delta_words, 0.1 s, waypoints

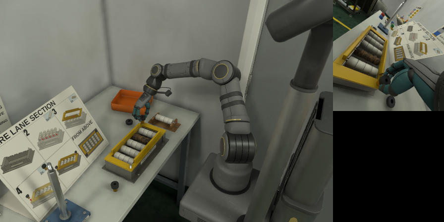R -89 727 972, 0 100 1, -78 1 -62, 22, tips 13 22 104, 21 56 105, 6 56 105. Base. Camera 1582, 2 58 82, 100 -3 0

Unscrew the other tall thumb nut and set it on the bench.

R up 1 ccw 42 close 15t502519494i498489497m500493498 B501500500
